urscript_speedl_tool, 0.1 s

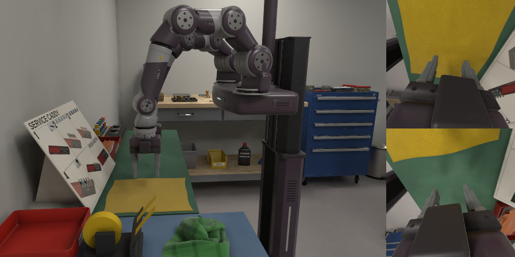R -164 370 1132, 0 100 1, -99 0 -11, 60. L -148 366 945, 0 100 -1, -100 0 -10, 60. Base. Camera 431, 0 22 97, 100 -1 0

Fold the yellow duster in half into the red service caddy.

speedl(in_tool([0.002, -0.004, -0.001, 0.00, 0.00, 0.00]), a=5) # right
rq_move(92) # right
speedl(in_tool([0.002, -0.004, -0.001, 0.00, 0.00, 0.00]), a=5) # left
rq_move(93) # left
set_base([-0.001, 0.243, 0.00])
